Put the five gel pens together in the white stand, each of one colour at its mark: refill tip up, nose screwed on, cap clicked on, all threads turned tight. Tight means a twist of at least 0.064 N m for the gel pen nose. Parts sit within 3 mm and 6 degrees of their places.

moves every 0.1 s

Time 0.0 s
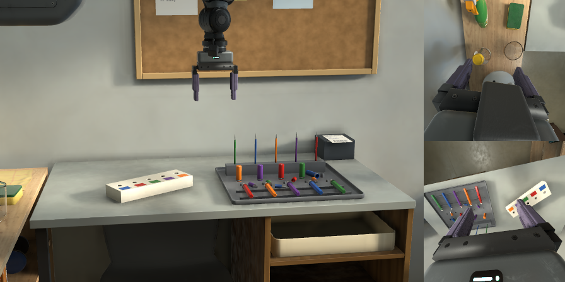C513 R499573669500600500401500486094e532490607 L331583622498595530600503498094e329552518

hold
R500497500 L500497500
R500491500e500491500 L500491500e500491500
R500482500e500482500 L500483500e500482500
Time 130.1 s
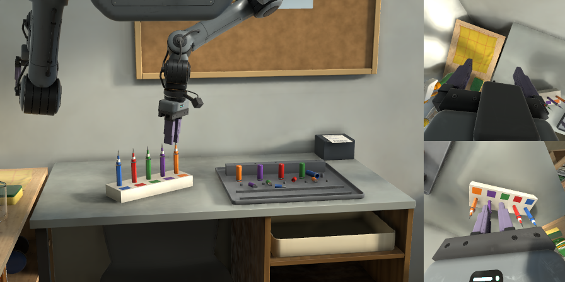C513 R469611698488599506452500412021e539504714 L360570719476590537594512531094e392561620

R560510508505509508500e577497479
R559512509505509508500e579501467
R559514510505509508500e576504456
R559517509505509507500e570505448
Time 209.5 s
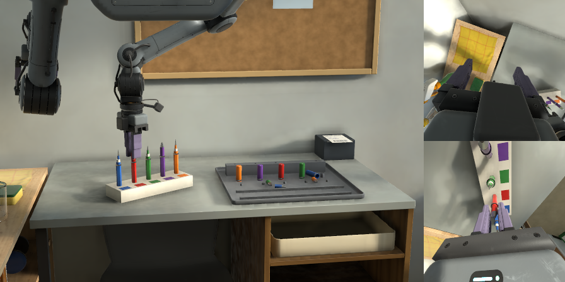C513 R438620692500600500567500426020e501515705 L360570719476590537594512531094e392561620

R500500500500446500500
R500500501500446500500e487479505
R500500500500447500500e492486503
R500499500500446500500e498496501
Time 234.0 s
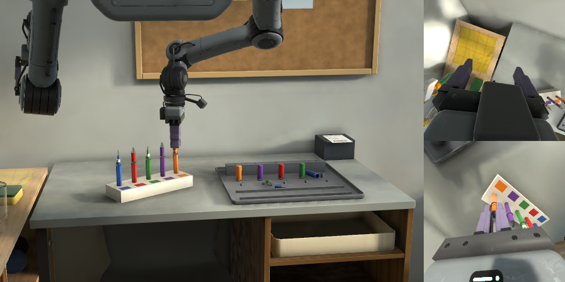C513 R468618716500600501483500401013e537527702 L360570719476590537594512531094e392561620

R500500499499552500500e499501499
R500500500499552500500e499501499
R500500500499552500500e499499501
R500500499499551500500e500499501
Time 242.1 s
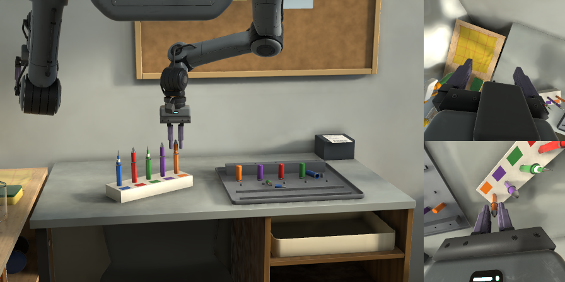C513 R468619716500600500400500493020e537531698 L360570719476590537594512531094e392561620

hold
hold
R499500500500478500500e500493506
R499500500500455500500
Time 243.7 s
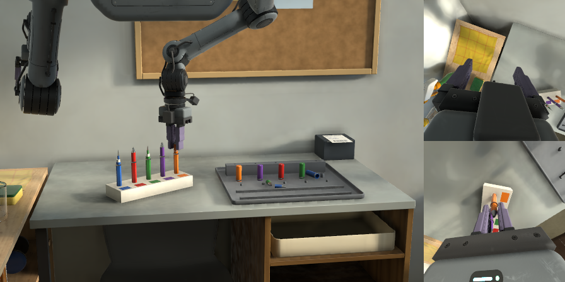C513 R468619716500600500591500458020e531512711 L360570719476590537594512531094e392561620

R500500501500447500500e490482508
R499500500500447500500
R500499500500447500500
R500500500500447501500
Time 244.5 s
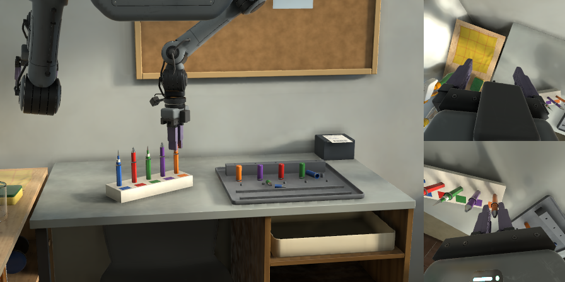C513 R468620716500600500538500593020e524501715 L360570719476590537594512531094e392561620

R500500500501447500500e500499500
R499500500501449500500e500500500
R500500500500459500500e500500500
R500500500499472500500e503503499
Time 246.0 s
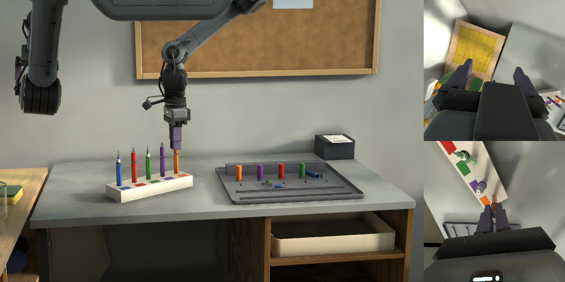C513 R468620716500600500464500593012e525502715 L360570719476590537594512531094e392561620

R500500500500522500504
R500500500500545500500
R500500500500553500500
R500501500500553500500
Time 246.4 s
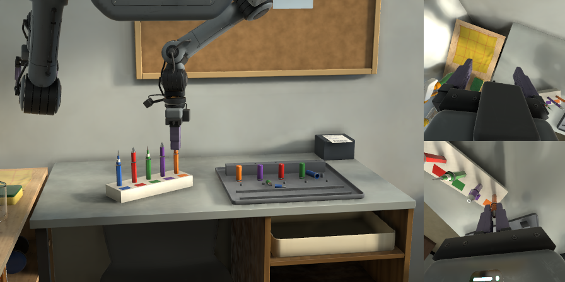C513 R468619716500600500517500599012e528507713 L360570719476590537594512531094e392561620

R500501500500553500500
R500501500500553500500
R500500500500553500500
R500500500500553500500
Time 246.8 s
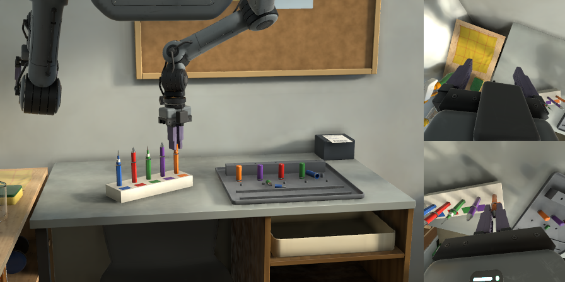C513 R468620716500600500583500556013e532514710 L360570719476590537594512531094e392561620

R500500500500553500500
R500501500500553500500
R500501500500553500500
R500501499500553500500
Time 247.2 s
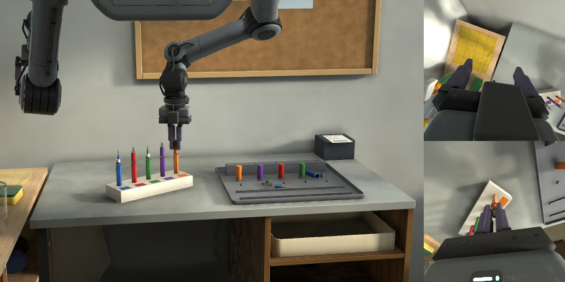C513 R468620716500600500598500479013e535521706 L360570719476590537594512531094e392561620

R500500500500553500500
R500500500500553500500e503511493
R500500500500553500500
R500500500500553500500
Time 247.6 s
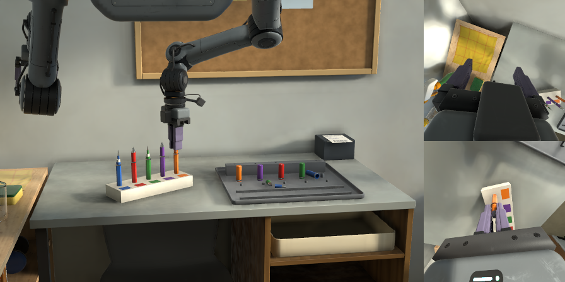C513 R468620716500600500552500415013e536527702 L360570719476590537594512531094e392561620

R500501500500553500500e501510492
R500501500500553500500e500504497
R500501500500553500500e500500500
R500500500500553501500e500500500
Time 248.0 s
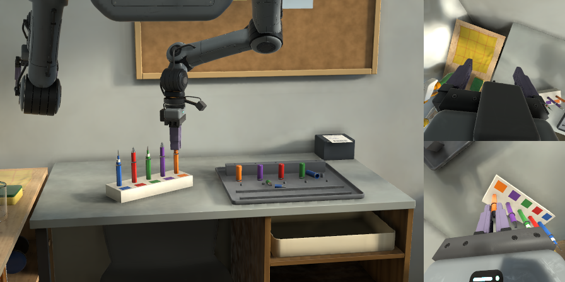C513 R468620716500600500484500401013e536529701 L360570719476590537594512531094e392561620

R500500500500553501500e500499500
R499500500500553500500e500502498
R499500500500553500500e500501499
R500500500500552500500
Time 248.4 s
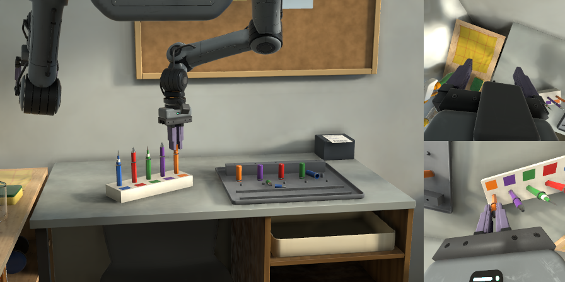C513 R468620716500600500413500452013e536530700 L360570719476590537594512531094e392561620

R500500500500541501500e501505496
R500500500500528501510
R500500500500515500507
hold
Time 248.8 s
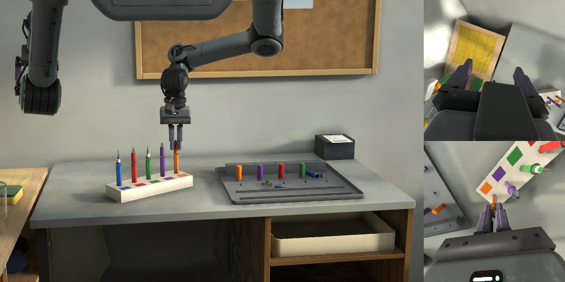C513 R468620716500600500400500494013e537531699 L360570719476590537594512531094e392561620

hold
hold
hold
hold
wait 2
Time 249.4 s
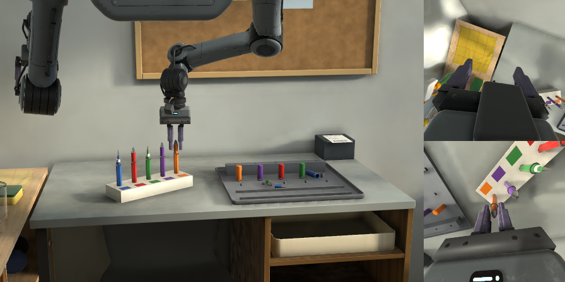C513 R468620716500600500400500495020e537531699 L360570719476590537594512531094e392561620

R500500500500478500500
R500500500500456500500
R500500501500448500500
R500500500500448500500
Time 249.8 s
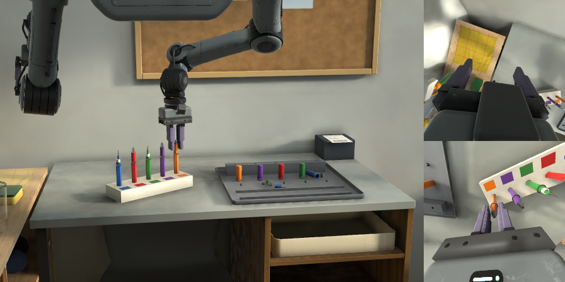C513 R468620716500600500411500455020e536528701 L360570719476590537594512531094e392561620

R500500499500448500500e498485511
R500500500500448500500
R499500501500448500500
R500500500500448500500
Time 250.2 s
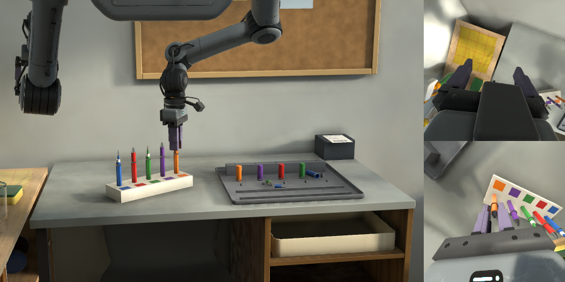C513 R468620716500600500479500402020e535522705 L360570719476590537594512531094e392561620

R500499500500448500500
R500500500500448500500e495484510
R500500500500447500500
R500500500500448500500
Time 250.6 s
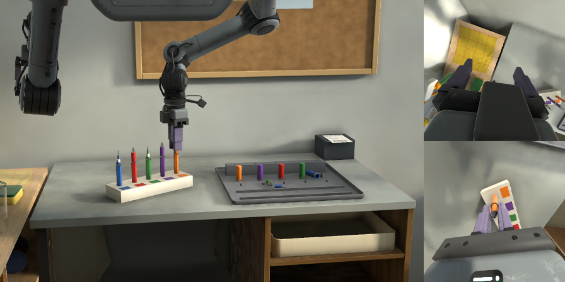C513 R468620716500600500556500417020e533516709 L360570719476590537594512531094e392561620

R500500500500448500500
R500500500500448500500
R500499500500448500500e491482508
R500499500500448500500
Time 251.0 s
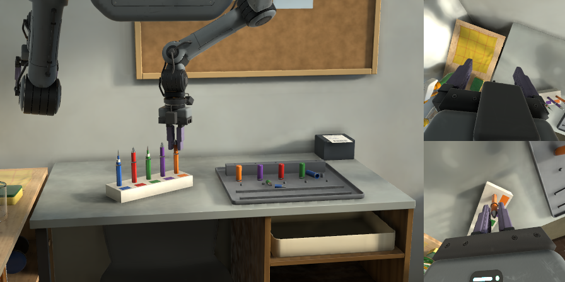C513 R468620716500600500598500481020e529509713 L360570719476590537594512531094e392561620

R500500500500448500500
R500500499500448500500
R500500499500448500500
R500500501500448500500e494490503
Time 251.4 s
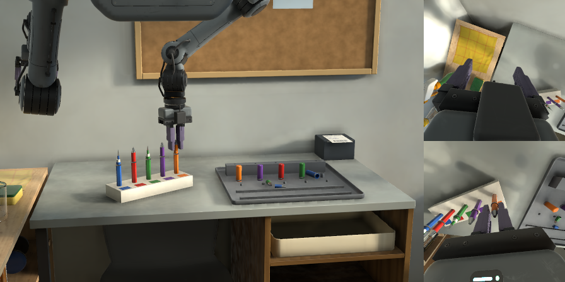C513 R468620716500600500582500557020e525503715 L360570719476590537594512531094e392561620

R500500501500448500500e499499500
R500500500500448500500
R500500500500448500500e499497501
R500500500500450500500e502501500
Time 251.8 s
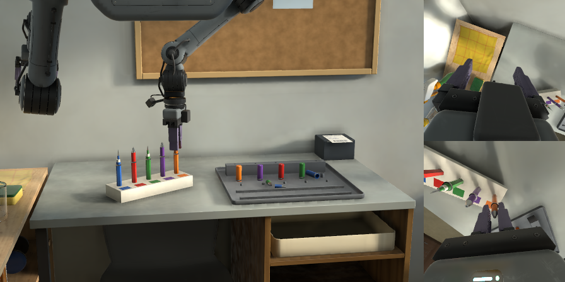C513 R468620716500600500517500599020e524501715 L360570719476590537594512531094e392561620

R501500499500460500500e502501500
R500500500500472500500e501500500
R500500501500486500500
R500500500500496500500
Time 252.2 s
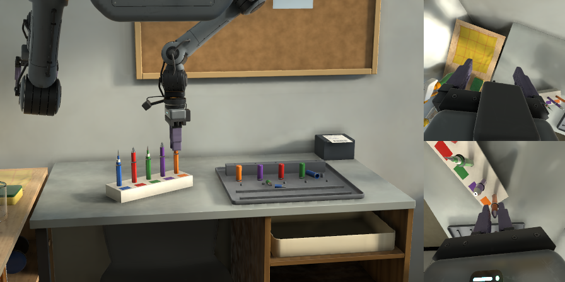C513 R468620716500600500473500596020e524501715 L360570719476590537594512531094e392561620

hold
R500500500500500500480
hold
hold
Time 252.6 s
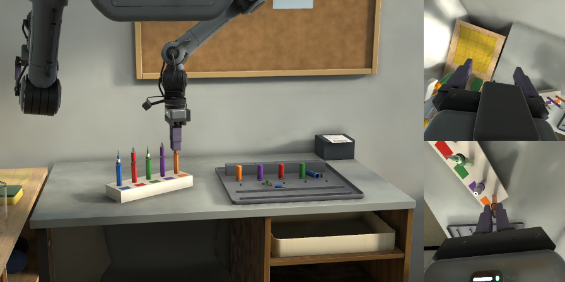C513 R468620716500600500472500596014e524501715 L360570719476590537594512531094e392561620

hold
hold
hold
R499500500500522500496
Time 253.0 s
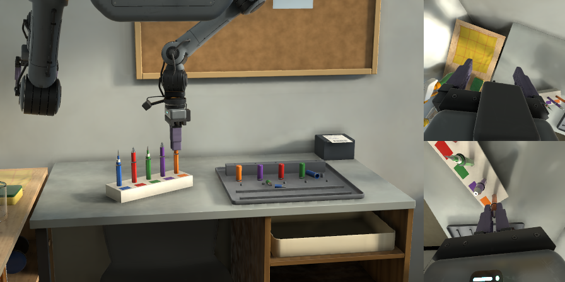C513 R468620716500600500477500597012e524501715 L360570719476590537594512531094e392561620

R499500500500543500500
R500500500500551501500
R500500500500551501500
R500500500500551500500
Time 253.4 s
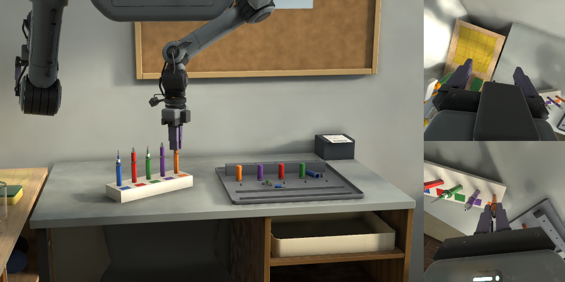C513 R468620716500600500542500591013e529508713 L360570719476590537594512531094e392561620

R500500500500551500500
R500500500500551500500
R500501500500551500500
R500501500500551500500
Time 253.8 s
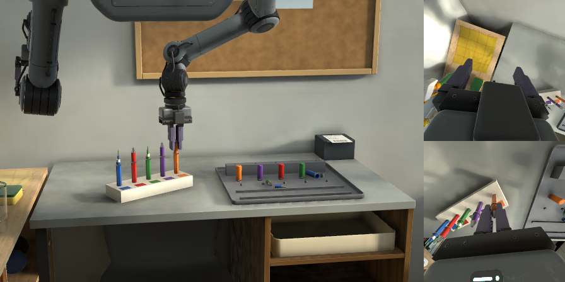C513 R468620716500600500594500535013e533515710 L360570719476590537594512531094e392561620

R500501500500551500500
R500500500500552500500
R500500500500551500500
R500500500500551500500
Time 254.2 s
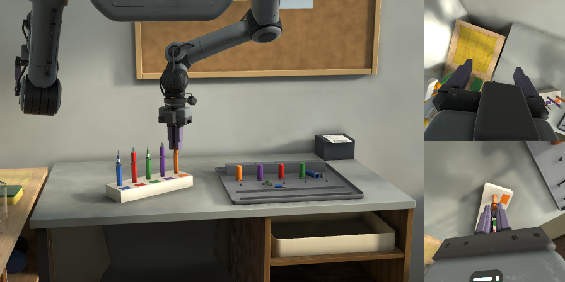C513 R468620716500600500587500450013e535522706 L360570719476590537594512531094e392561620

R500501500500551500500e502511492
R500501500500551500500
R500501500499551500500
R500501500500552500500
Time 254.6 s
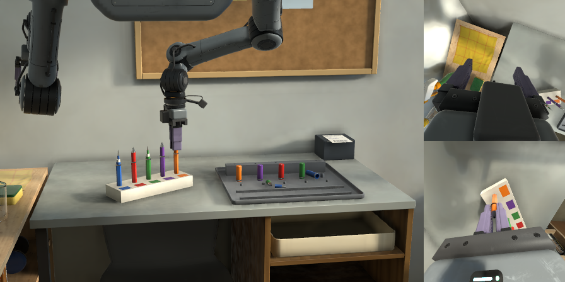C513 R468620716500600500536500407013e536527702 L360570719476590537594512531094e392561620

R500500500500552500500e501510493
R500500500500551500500e500503498
R500501500500551500500e499502498
R499501500500552500500e499501499
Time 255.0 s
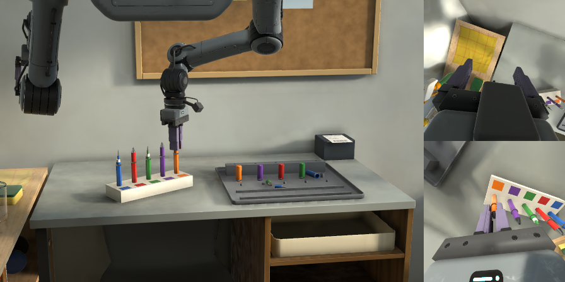C513 R468620716500600500452500412013e537530700 L360570719476590537594512531094e392561620

R499501500500552500500e500499501
R500500500500552500500e500500500
R500500500500550500500
R500500500500540500500
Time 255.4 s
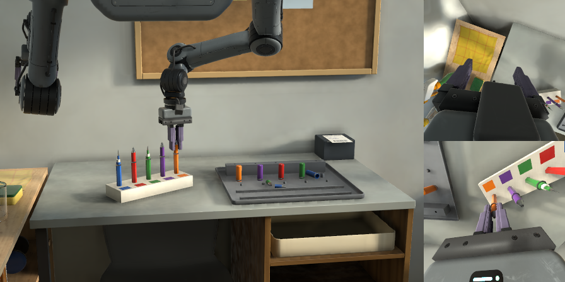C513 R468620716500600500405500469013e536531699 L360570719476590537594512531094e392561620

R500500500500527500500
R500500500500514501500
R500501500500503500500
R500501500500490500500
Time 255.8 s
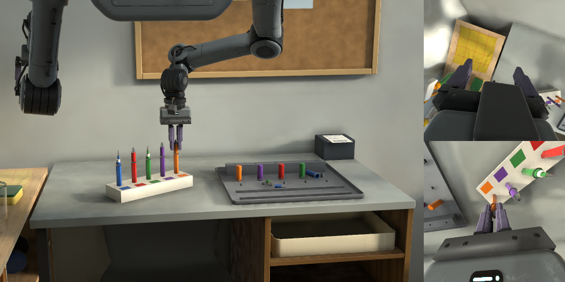C513 R468620716500600500401500483013e537533698 L360570719476590537594512531094e392561620

R500501500500481500500
R500500500500485500500
R500500500500494500510
R500500500500499500507
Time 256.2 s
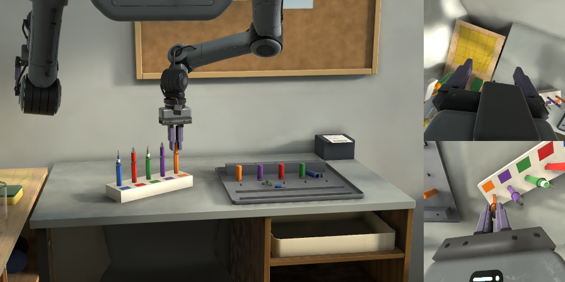C513 R468620716500600500406500467013e537532698 L360570719476590537594512531094e392561620

hold
hold
hold
hold
hold
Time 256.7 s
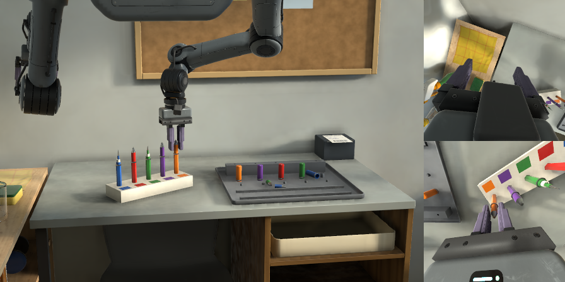C513 R468620716500600500406500467020e537532698 L360570719476590537594512531094e392561620

hold
hold
hold
R500491500e501491507
R501482500e503483513
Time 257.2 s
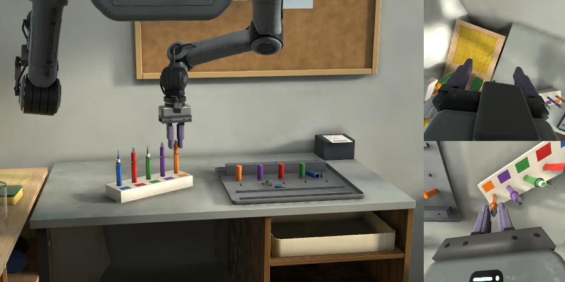C513 R468619716500600500406500467020e537530700 L360570719476590537594512531094e392561620

R507475500e509477516
R515473498e517472516
R533479497500501500500e531466514
R550488494e545464508
